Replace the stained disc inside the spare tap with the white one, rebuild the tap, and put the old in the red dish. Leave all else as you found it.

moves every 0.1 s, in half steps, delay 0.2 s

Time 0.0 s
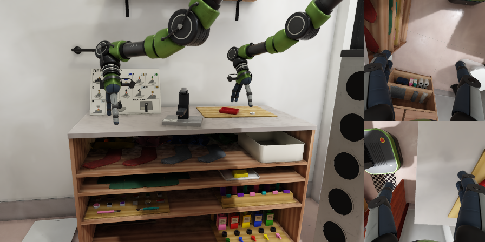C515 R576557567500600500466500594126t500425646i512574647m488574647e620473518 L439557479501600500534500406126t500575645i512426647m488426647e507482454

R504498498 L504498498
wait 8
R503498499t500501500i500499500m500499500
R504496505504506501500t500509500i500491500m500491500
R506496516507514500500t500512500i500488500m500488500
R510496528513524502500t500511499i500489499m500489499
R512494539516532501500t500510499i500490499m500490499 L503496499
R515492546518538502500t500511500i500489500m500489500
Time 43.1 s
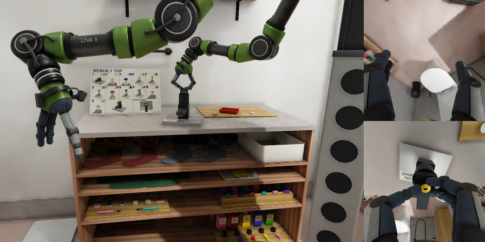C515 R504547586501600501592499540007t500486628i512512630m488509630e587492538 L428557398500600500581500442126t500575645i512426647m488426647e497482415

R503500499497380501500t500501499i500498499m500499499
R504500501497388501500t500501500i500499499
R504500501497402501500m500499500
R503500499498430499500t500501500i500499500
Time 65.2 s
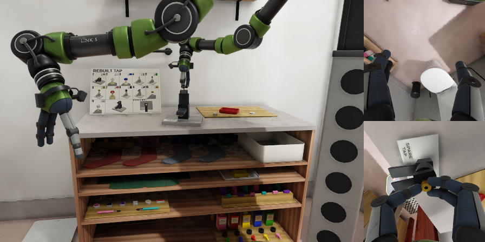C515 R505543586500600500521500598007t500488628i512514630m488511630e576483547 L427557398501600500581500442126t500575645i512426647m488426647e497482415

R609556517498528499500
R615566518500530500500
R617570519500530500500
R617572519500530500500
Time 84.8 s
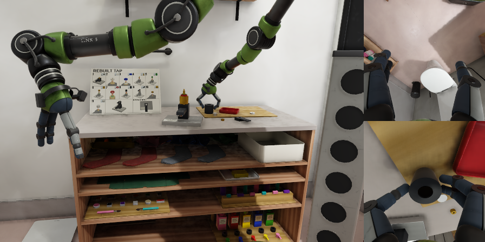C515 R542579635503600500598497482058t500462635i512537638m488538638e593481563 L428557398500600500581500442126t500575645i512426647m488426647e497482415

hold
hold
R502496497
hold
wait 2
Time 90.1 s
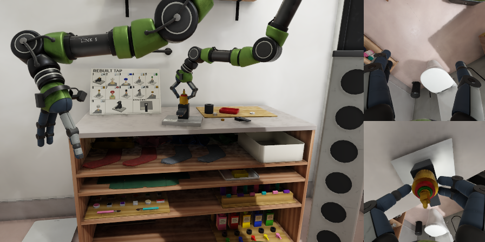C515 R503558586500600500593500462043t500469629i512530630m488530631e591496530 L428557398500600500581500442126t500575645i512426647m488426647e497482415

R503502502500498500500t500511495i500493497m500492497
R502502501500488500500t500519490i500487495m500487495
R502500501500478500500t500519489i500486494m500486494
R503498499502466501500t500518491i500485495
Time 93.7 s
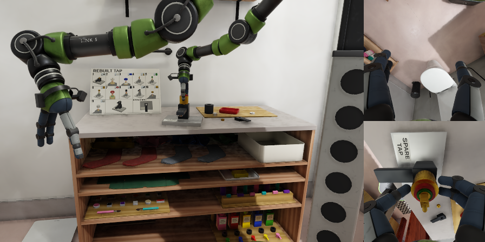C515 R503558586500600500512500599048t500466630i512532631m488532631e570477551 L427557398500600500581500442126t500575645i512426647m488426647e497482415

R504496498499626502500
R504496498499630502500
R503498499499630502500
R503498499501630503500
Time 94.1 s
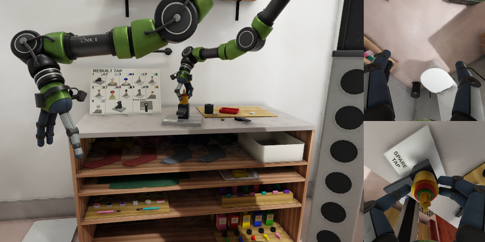C515 R504558586501600501566499575048t500466630i512532632m488532631e581488543 L428557398500600500581500442126t500575645i512426647m488426647e497482415

R503498499501630503500t500504499i500496499m500496500
R501498498501630503500t500505499i500495499m500495500
R500496500501620503500m500495500
R500496500501564503500t500501499i500499499m500500499
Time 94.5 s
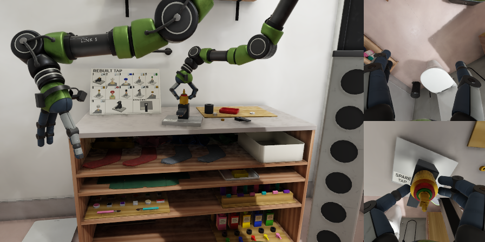C515 R504558586501600500600499510045t500468630i512531631m488530631e590494534 L428557398500600500581500442126t500575645i512426647m488426647e497482415

R502498501501496503500t500503498i500499499m500499499
R503498499500434500500t500507497i500496498m500496498
R503498499500400500500t500508497i500495498m500495498
R503498499500382500500i500496499m500496499
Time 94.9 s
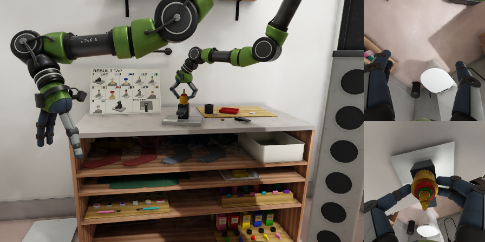C515 R504558586500600500598500480041t500470629i512528630m488528630e590495532 L428557398500600500581500442126t500575645i512426647m488426647e497482415

R503498499499376502500t500508498i500495499m500495499
R503498499498372503500
R504498498496372502500
R504498498497372501500
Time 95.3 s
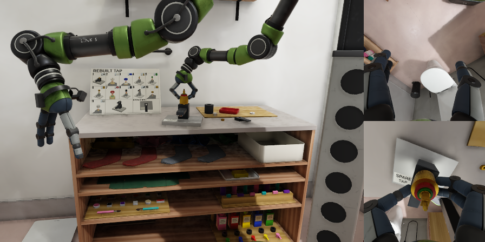C515 R504558586501600501590499543038t500472628i512527630m488527630e585491540 L427557398500600500581500442126t500575645i512426647m488426647e497482415

R503498499497376501500
R503498499497390501500
R503498499497412501500t500505498i500496499m500496499
R504498498498466499500t500502500i500499500m500498500
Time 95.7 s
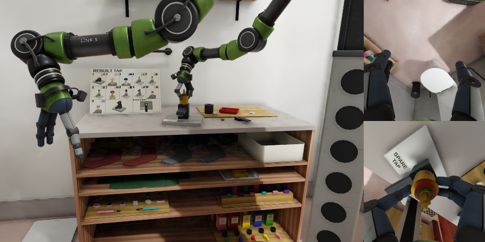C515 R504558586500600501539499592038t500472629i512527630m488527630e574481548 L428557398500600500581500442126t500575645i512426647m488426647e497482415

R503498499500520500500t500499500i500501500m500501500
R503498499500572500500t500498500i500502500m500502500
R503498499500602500500t500497500i500503500m500503500
R503498499500620500500
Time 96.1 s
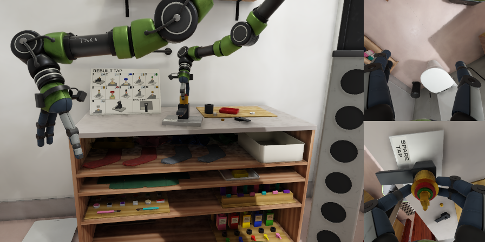C515 R504558586500600500523500597041t500470629i512528630m488528630e574481549 L427557398500600500581500442126t500575645i512426647m488426647e497482415

R503498499499624502500t500498501m500502500
R503498499501626503500i500502501m500502501
R503498499501626503500
R503498499501626503500
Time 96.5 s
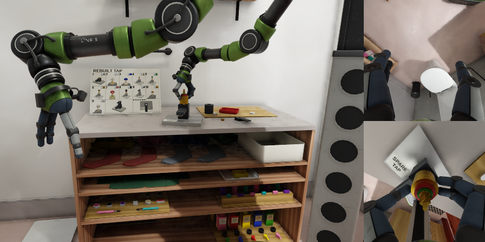C515 R504558586501600500578499562046t500468629i512531630m488531630e584490540 L428557398500600500581500442126t500575645i512426647m488426647e497482415

R501498498501622503500t500504500i500496500m500496500
R500498500501610503500i500495500
R500498500501588503500t500499500i500495500
R500498500501534503500t500502499i500500499m500499499
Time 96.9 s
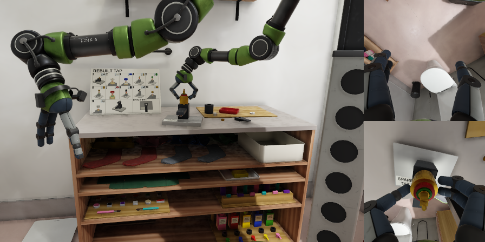C515 R504558586501600500600499495045t500469630i512530631m488530631e590495532 L428557398500600500581500442126t500575645i512426647m488426647e497482415

R503498499500478500500t500505498i500499499m500498499
R503498499500428500500t500508497i500497498m500496498
R503498499500398500500t500508497i500495498m500495498
R504498498499382502500t500508497i500494498m500494498
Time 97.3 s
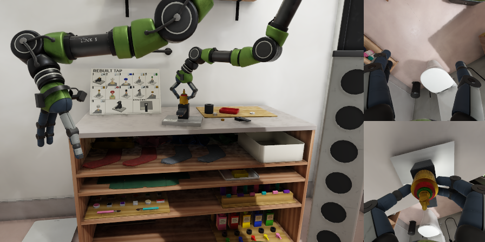C515 R504558586500600500598500479041t500470629i512528630m488528630e590495532 L428557398500600500581500442126t500575645i512426647m488426647e497482415

R504498498499374502500t500508497
R504498498499372502500
R503498499499372502500i500495499
R503498499497374501500
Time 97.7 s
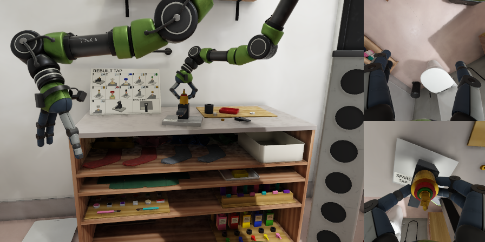C515 R504558586501600501590499544038t500471629i512527630m488527630e585491539 L427557398500600500581500442126t500575645i512426647m488426647e497482415

R503496499497378501500
R504496498497390501500
R504496498497412501500t500506498i500496499m500496499
R504498498497466501500t500502500i500498500m500499500
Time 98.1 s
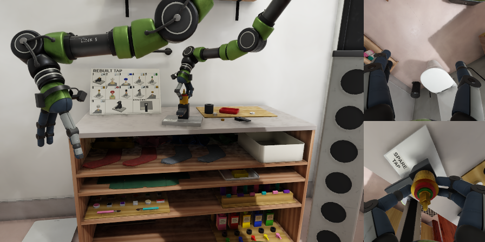C515 R504558586500600501532499595038t500472629i512527630m488527630e574482548 L428557398500600500581500442126t500575645i512426647m488426647e497482415

R503498499500520500500t500499500i500501500m500501500
R503498499500572500500t500498500i500502500m500502500
R503498499500602500500t500497501i500503500m500503500
R503498499500620500500i500503500
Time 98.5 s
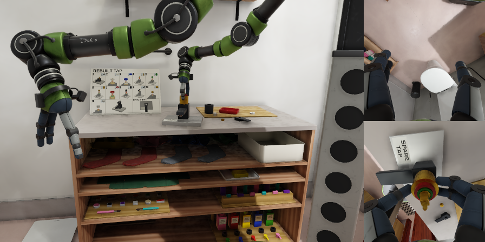C515 R504558586500600500523500597041t500470629i512528630m488528630e574481549 L427557398501600500581500442126t500575645i512426647m488426647e498482415

R503498499499624502500t500498501
R502498501501626503500t500499500i500502501m500502501
R501498498501626503500t500499500
R501498498501626503500
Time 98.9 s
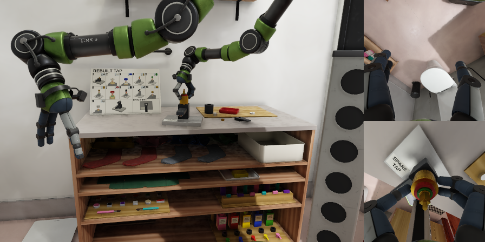C515 R504558586501600500579499562046t500468630i512531630m488531630e584490540 L428557398500600500581500442126t500575645i512426647m488426647e497482415

R501498498501622503500t500503500i500496500m500496500
R502498501501610503500t500504500
R500498500501586503500
R502498501501534503500t500502499i500499499m500499499
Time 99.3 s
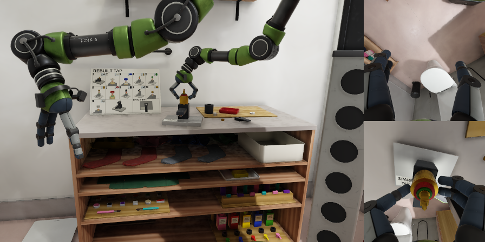C515 R504558586501600500600499495045t500468630i512530631m488530631e590495532 L428557398500600500581500442126t500575645i512426647m488426647e497482415

R503498499500478500500t500504498i500498499m500498499
R503498499500428500500t500507496i500496498m500496498
R503498499500398500500t500507496i500495498m500495498
R504498498499382502500t500508497i500494498m500494498
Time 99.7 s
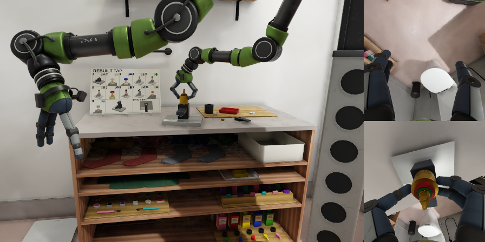C515 R504558586500600500598500479040t500471629i512528630m488528630e591495532 L427557398500600500581500442126t500575645i512426647m488426647e497482415

R504496498499376502500m500495499
R503496499499372502500i500495499
R503496499499372502500
R503496499497374501500
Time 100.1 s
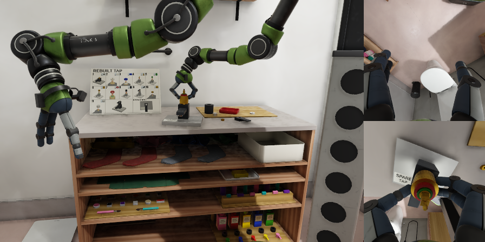C515 R504558586501600501590499543038t500471628i512527630m488527630e585491539 L427557398500600500581500442126t500575645i512426647m488426647e497482415

R503496499497376501500
R503496499497390501500
R504496498497408501500t500506498i500496499m500496499
R504496498497444501500t500502500i500499500m500499500
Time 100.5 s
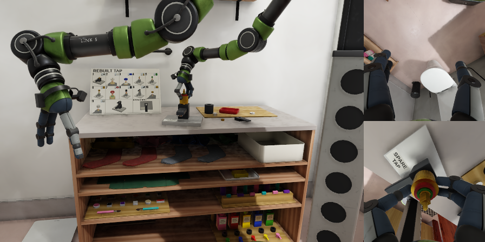C515 R504558586500600501531499595038t500472628i512527630m488527630e574482548 L428557398500600500581500442126t500575645i512426647m488426647e497482415

Rt500499500i500501500m500501500
Rt500498500i500502500m500502500
R503498499t500497501i500503500m500503500
Rt500497501
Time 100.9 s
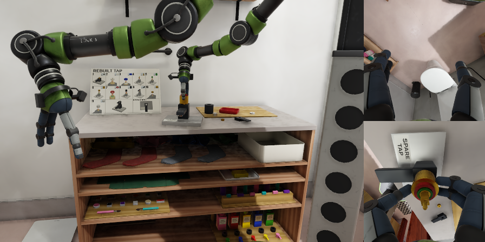C515 R504558586500600499508501600041t500470629i512529630m488528630e570477551 L427557398500600500581500442126t500575645i512426647m488426647e498482415

Rt500498500i500502500
Rt500499500m500502501
Rt500499500i500501501
R504498501502524501500
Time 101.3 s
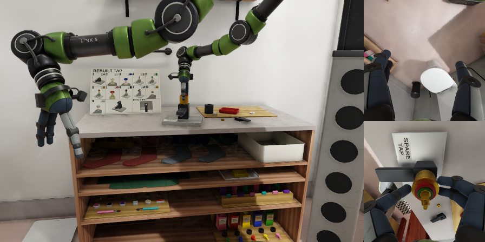C515 R504558586500600499507501600047t500467629i512531630m488531631e570477551 L428557398500600500581500442126t500575645i512426647m488426647e497482415

R504498501502564501500
R504500501500600500500
R503498499500620500500
R503498499499628502500
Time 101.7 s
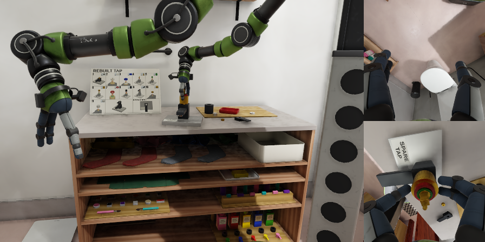C515 R504558586500600500543499590048t500467630i512532631m488532631e575482548 L427557398500600500581500442126t500575645i512426647m488426647e497482415

R503498499499630502500
R503498499499630502500
R501498498499630502500
R501498498502630501500t500505500i500495499m500496499
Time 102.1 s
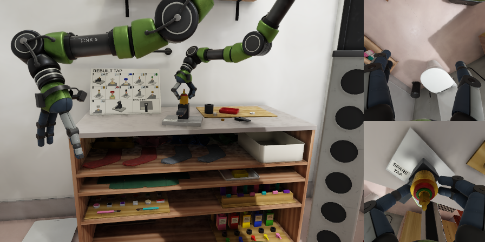C515 R504558586501600500589499546048t500467630i512532631m488532631e585491539 L428557398500600500581500442126t500575645i512426647m488426647e497482415

R501498498502630501500
R500498500502594504500
R500498500501530503500t500501499i500500499m500499500
R503498499501464503500t500504498i500498499m500498499
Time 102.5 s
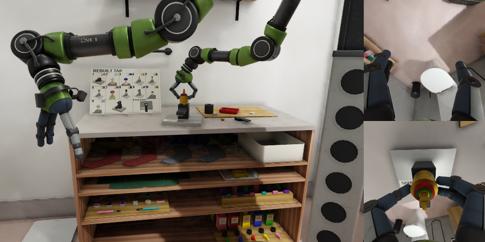C515 R504558586501600500597499476042t500470630i512528631m488529631e591495531 L428557398500600500581500442126t500575645i512426647m488426647e497482415

R503498499500414500500t500507496i500496498m500496498
R503498499500388500500t500507497i500495499m500495499
R503498499499378502500t500508497i500494499m500495499
R503498499499374502500
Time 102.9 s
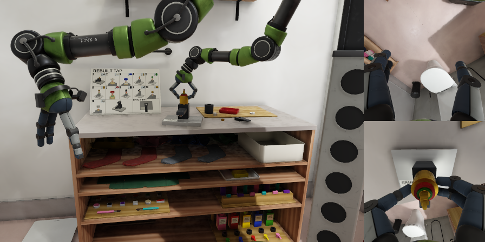C515 R504558586501600501600499509039t500471628i512528630m488527630e589494534 L427557398500600500581500442126t500575645i512426647m488426647e497482415

R503498499498372503500m500495499
R503498499497372501500
R503498499497374501500
R503496499497382501500
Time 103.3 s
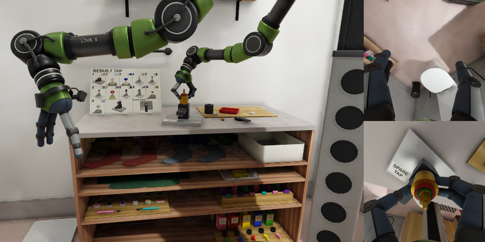C515 R504558586500600501568499573038t500471628i512527630m488527630e581488543 L428557398500600500581500442126t500575645i512426647m488426647e497482415

R503496499497396501500
Rt500504499i500497499m500497499
R503498499498492499500t500501500i500499500m500499500
R503498499498548499500t500499500i500502500m500501500
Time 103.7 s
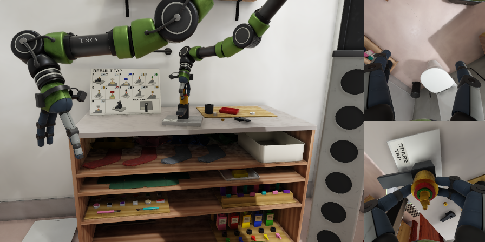C515 R504558586499600500514500599039t500471629i512527630m488527630e572479550 L427557398500600500581500442126t500575645i512426647m488426647e497482415

R503498499498590499500t500497500i500503500m500503500
R503498499500612500500t500497501i500504500m500503500
R503498499500622500500
R504498498499626502500i500502501m500502501
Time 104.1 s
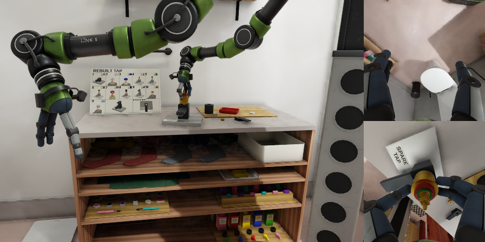C515 R503558586500600500551499586044t500468629i512530630m488530630e577484546 L428557398500600500581500442126t500575645i512426647m488426647e497482415

R504498498499626502500m500502501
R503498499501626503500i500501501
R503498499501626503500t500499500
R500498500501616503500t500504500i500495500m500496500
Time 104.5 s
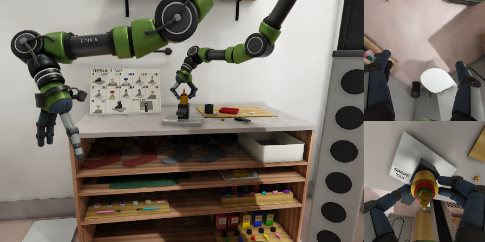C515 R504558586501600500598499521047t500467630i512532631m488532631e587492537 L428557398500600500581500442126t500575645i512426647m488426647e497482415

R500498500501602503500
Rt500505499
R503498499502506501500t500501499i500500499m500499499
R504500498500452500500t500504498i500498499m500498499
